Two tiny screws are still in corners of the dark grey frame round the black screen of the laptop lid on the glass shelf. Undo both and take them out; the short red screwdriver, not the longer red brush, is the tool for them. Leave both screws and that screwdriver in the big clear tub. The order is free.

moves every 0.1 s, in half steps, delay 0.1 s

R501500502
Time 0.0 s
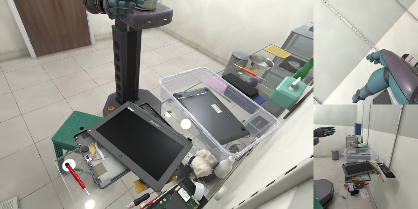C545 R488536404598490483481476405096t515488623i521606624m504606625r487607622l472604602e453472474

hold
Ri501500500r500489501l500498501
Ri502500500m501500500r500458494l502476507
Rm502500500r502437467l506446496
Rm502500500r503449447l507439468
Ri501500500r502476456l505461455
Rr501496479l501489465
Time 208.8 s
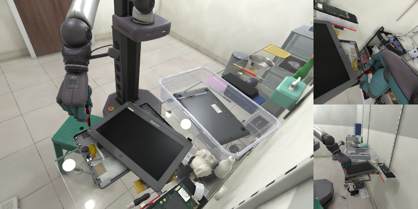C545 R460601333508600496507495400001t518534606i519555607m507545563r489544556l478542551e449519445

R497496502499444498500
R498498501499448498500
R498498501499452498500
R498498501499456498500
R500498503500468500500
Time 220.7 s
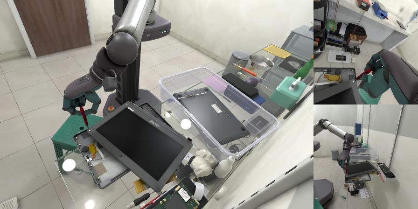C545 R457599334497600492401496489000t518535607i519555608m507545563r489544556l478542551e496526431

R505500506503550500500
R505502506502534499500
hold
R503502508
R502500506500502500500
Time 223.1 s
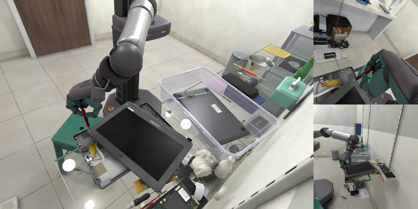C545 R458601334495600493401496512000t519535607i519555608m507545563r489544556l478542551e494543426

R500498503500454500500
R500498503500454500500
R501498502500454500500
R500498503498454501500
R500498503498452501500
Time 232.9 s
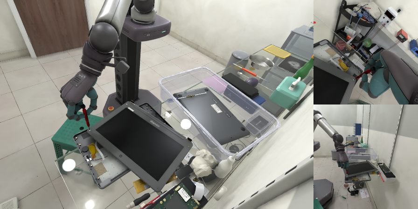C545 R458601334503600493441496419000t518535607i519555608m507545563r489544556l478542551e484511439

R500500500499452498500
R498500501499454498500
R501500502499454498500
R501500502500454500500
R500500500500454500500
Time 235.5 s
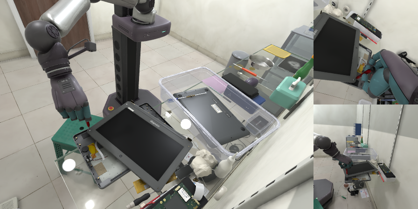C545 R459601333508600501557496418001t518535607i519555608m507545563r489544556l478542551e442539440

R500490503498504501500
R498490504500532500500
R498494507501564502500
R499496508501590502500
R499498508501600502500
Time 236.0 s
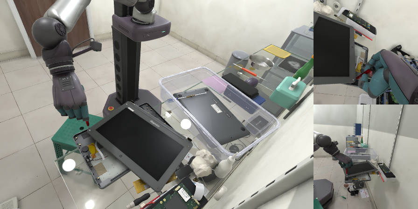C545 R459600333508600500540497408000t518535607i519555608m507545563r489544556l478542551e441534443

R499498508500604500500
R498498507500606500500
R496496505497606500500e666428475
R496492505498606501500
R498490504498606501500
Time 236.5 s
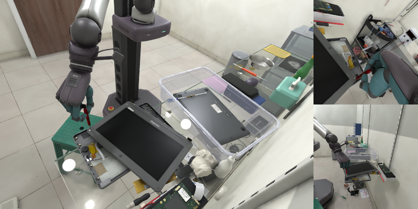C545 R458601334506600496469499405000t518535607i519555608m507545563r489544556l478542551e462512443

R500490503498608501500
R501492502498608504500
R502494503500608503500
R505494504500606503500t500505497
R505496504501602502500
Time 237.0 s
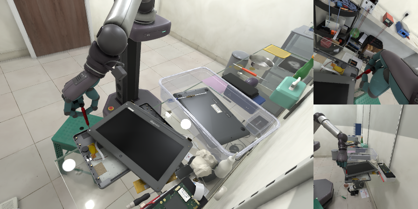C545 R457600334502600492413498451000t518535607i519555608m507545563r489544556l478542551e491514437

R508500504501586502500
R506502505501568502500
R505502506501554502500
R504500505500548500500
R502500506502540499500
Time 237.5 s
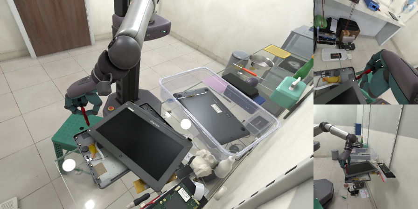C545 R458600334497600493400497502001t518535607i519555608m507545563r489544556l478542551e496533428

R502502506502528499500
R502502506
hold
hold
hold
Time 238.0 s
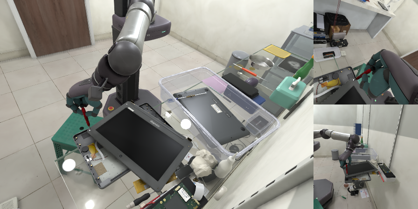C545 R458600334496600494402497518001t518535607i519555608m507545563r489544556l478542551e491549424

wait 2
R497498502
R496500501
hold
R497502502
R499502506
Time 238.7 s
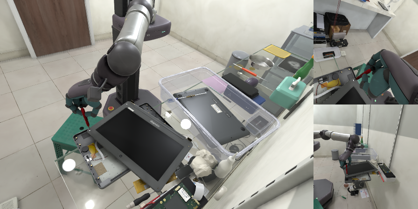C545 R458600334496600494402497517001t518535607i519555608m507545563r489544556l478542551e490551424

hold
R501500504
hold
hold
hold
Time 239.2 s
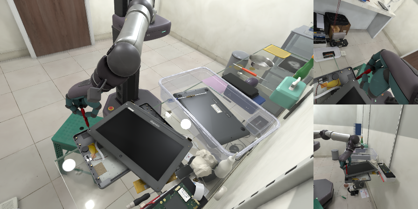C545 R458601334496600494402497517001t518535606i519555608m507545563r489544556l478542551e490551424

hold
hold
R500498503500488500500
R500498503500474500500
R500498503500462500500
R501498504498458501500
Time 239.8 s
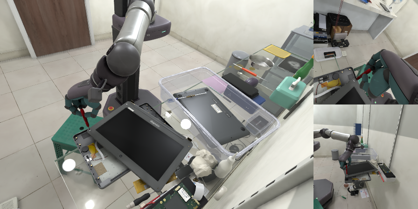C545 R457601334497600494401498512001t518535606i519555608m507545563r489544556l478542551e492545425

R500498503498456501500e512414529
R501498502500454500500
R501498502500452500500
R501498502500452500500
R501498502498452501500
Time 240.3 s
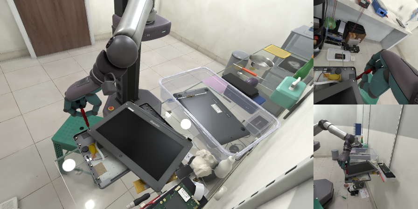C545 R457601334499600493402497482001t518535606i519555608m507545563r489544556l478542551e495527430

R501498502498454501500
R501498502499454498500
R500498500499454498500
R500498500500454500500
R500498500500454500500
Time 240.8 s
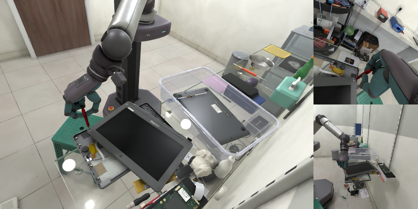C545 R458601334501600493413497451001t518535606i519555608m507545563r489544556l478542551e492517435

R503498500500454500500
R500500500500454500500
R501500502499452498500
R500500500499452498500
R501500502499454498500
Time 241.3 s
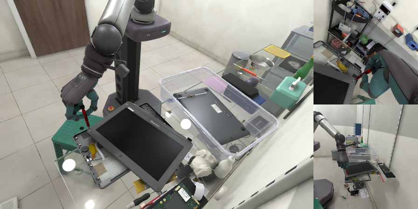C545 R458601333503600494433498426001t518535606i519555608m507545563r489544556l478542551e484512438

R501500502498454501500
R501498502498454501500
R501500502500454500500
R501500502499454498500
R500500500499454498500
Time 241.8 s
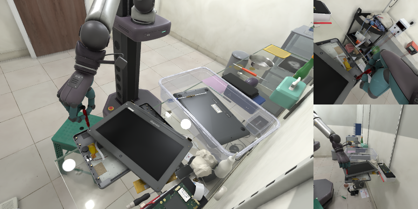C545 R458601333505600495461497408001t518535606i519555608m507545563r489544556l478542551e471511441

R501498502499452498500
R501500502500452500500
R501498502500454500500
R501500502500454500500
R501498502499454498500
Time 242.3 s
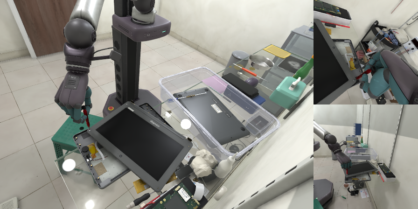C545 R459601332506600497493497400001t518535606i519555608m507545563r489544556l478542551e455516444

R500498503499454498500
R500498503499454498500
R500498503500452500500
R502498503500452500500
R501498504500452500500
